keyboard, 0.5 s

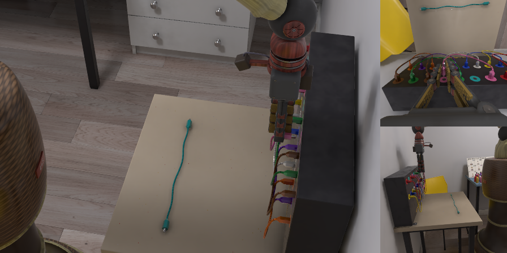R 173 853 792, 3 100 -1, 19 0 98, 12. Camera 1878, -1 73 69, 100 1 0

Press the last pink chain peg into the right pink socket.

> d15 r1 s3 q1 x12
